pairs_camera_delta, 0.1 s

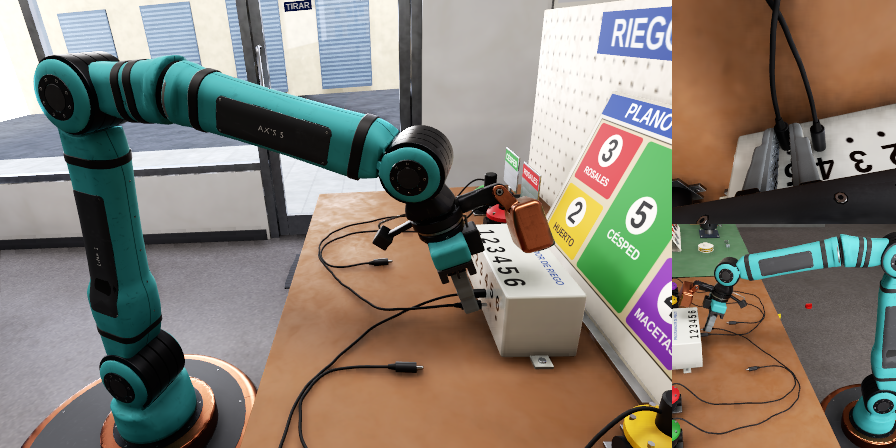R 195 112 639, 41 85 34, 8 -40 91, 13. Camera 425, -8 -91 -40

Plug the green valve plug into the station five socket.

position x=+7 y=+0 z=-1 rotation rx=+0.0 ry=-0.1 rz=+0.2 grip=-12
